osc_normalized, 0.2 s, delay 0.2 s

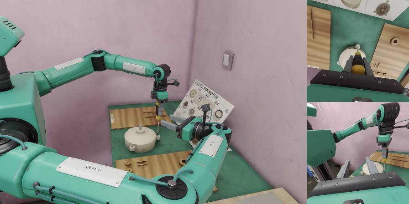R 591 -163 262, -42 91 -3, 91 42 0, 50. L 668 43 191, -1 1 -100, -21 -98 -1, 29. Base. Camera 207 -744 651, 43 80 -41, 88 -47 2

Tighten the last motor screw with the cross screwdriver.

[0.000, 0.000, 0.000, 0.000, 0.000, 0.000, 0.08, 0.003, 0.007, -0.001, 0.002, 0.003, 0.657, 0.66, 0.000, 0.000, 0.000]
